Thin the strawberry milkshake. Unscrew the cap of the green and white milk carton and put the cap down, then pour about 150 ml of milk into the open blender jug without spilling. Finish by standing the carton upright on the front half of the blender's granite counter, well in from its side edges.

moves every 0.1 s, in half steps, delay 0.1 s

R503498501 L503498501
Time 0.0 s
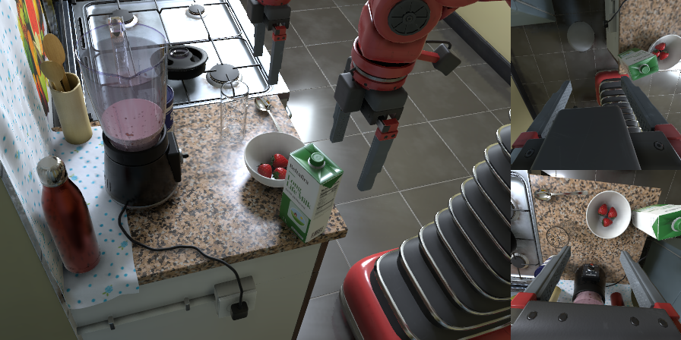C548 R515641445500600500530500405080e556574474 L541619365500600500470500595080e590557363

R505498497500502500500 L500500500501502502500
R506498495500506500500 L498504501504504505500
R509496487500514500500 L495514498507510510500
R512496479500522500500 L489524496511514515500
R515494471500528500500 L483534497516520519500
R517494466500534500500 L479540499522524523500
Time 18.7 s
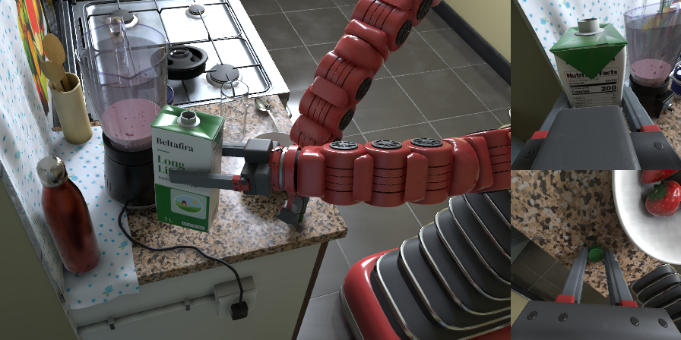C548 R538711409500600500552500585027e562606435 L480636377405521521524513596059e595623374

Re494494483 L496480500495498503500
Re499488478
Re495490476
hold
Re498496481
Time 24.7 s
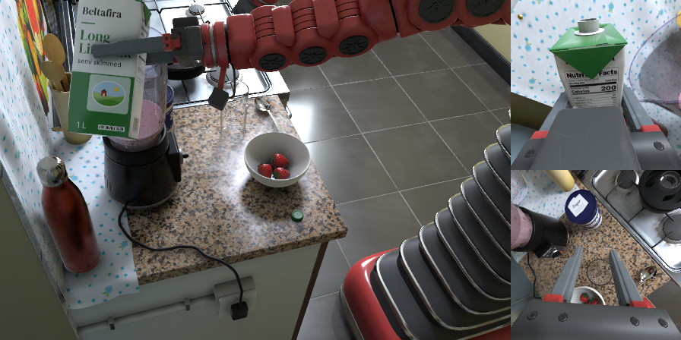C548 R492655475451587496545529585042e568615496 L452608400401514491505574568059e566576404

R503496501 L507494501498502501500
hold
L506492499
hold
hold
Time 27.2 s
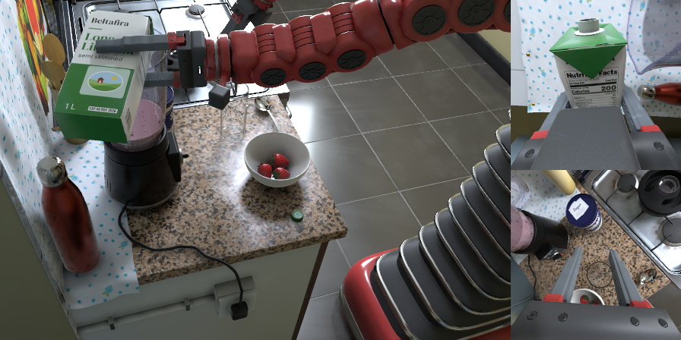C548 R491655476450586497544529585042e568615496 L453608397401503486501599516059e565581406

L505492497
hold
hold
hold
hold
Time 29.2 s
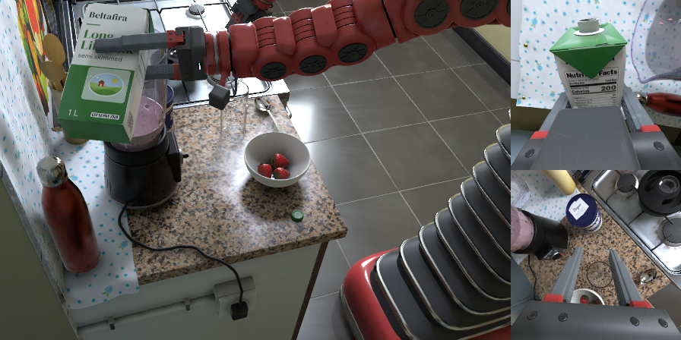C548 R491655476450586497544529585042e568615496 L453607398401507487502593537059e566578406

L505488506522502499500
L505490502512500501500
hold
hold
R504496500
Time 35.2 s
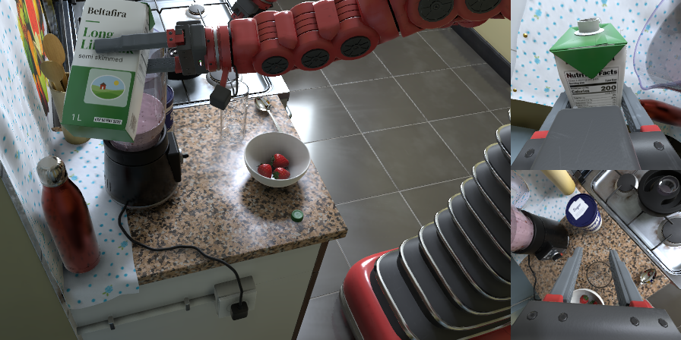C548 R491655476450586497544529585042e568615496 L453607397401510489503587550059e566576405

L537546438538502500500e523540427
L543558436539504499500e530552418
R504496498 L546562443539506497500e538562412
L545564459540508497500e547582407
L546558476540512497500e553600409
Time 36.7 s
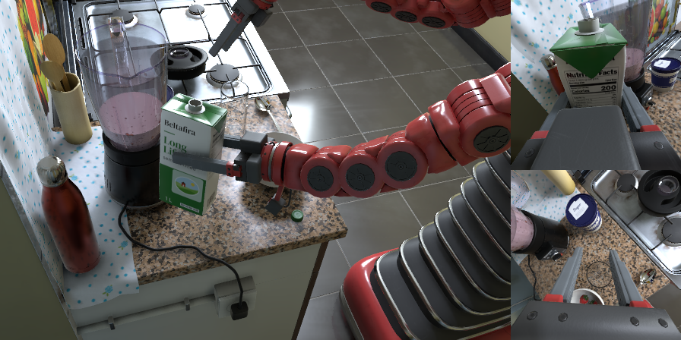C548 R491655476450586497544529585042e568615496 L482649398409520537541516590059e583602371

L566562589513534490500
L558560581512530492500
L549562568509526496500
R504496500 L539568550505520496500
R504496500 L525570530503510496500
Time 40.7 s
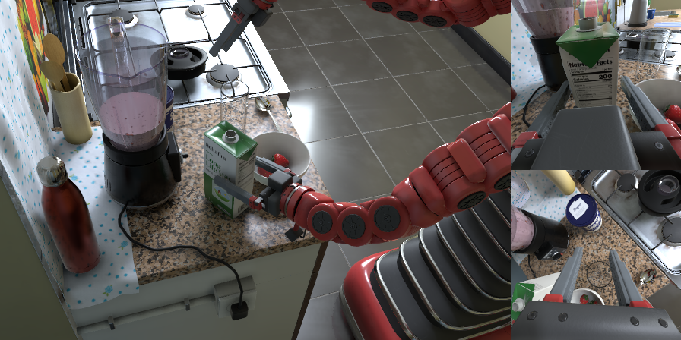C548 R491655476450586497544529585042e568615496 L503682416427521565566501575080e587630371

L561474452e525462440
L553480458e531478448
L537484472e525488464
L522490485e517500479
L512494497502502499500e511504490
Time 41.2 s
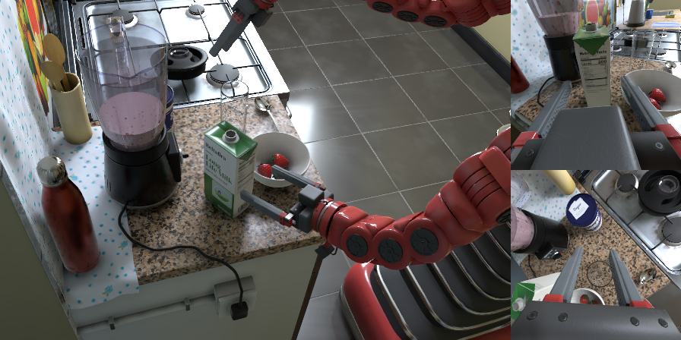C548 R491655475450586497544529585042e567615496 L515678405427521565566501575080e592621358

hold
hold
hold
hold
hold
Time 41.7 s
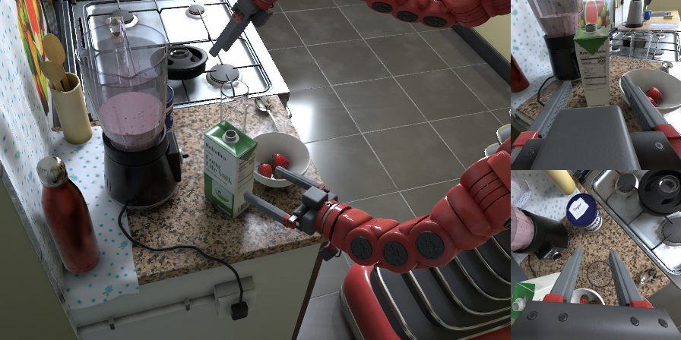C548 R491655475450586497544529585042e567615496 L516678404427521565567500574080e593621357

hold
hold
L499498503
hold
hold
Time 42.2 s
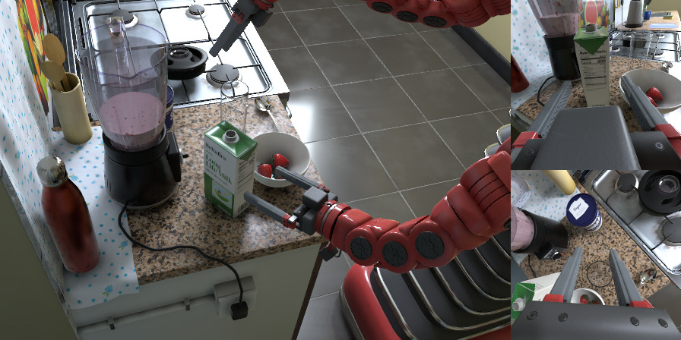C548 R491655475450586497544529585042e567615496 L516678404427521565567500574080e593621357

hold
hold
L503496501
hold
hold
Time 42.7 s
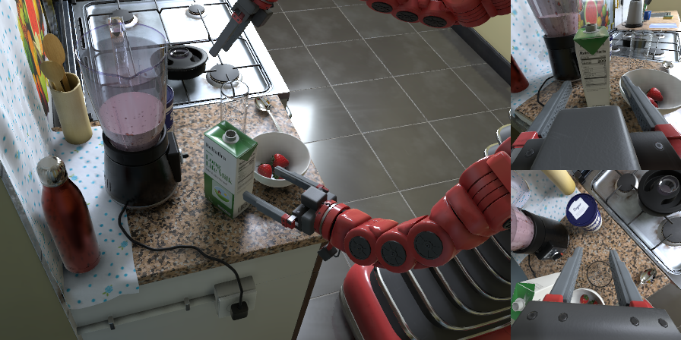C548 R491655476450586497544529585042e567615496 L516678404427521566567500574080e593621357

hold
hold
hold
hold
hold
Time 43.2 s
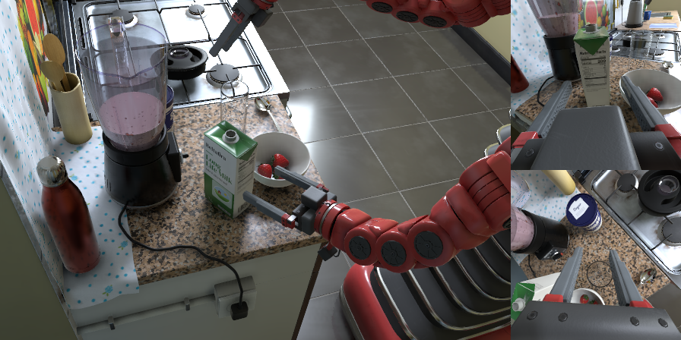C548 R491655476450586497544529585042e567615496 L516678404427521566567500574080e593621357

hold
hold
hold
hold
hold
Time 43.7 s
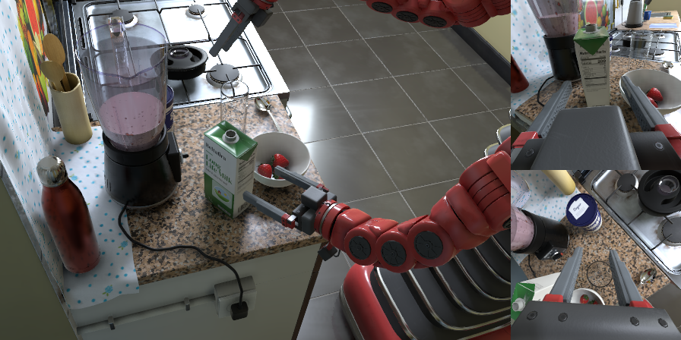C548 R491655475450586497544529585042e567615496 L516678404427521566567500574080e593621357

done
